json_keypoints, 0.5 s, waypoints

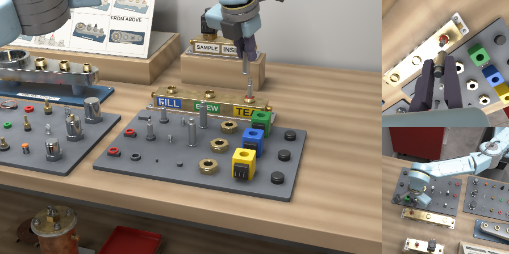R 659 -469 146, 28 -13 -95, -42 -91 0, 14. Camera -237 -680 496, 82 31 -49, 34 -94 -3
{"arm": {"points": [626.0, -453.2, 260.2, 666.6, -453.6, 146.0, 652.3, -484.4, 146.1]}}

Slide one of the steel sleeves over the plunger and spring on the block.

{"arm": {"points": [637.0, -458.0, 249.9, 676.9, -461.7, 135.9, 664.8, -487.6, 136.1]}}
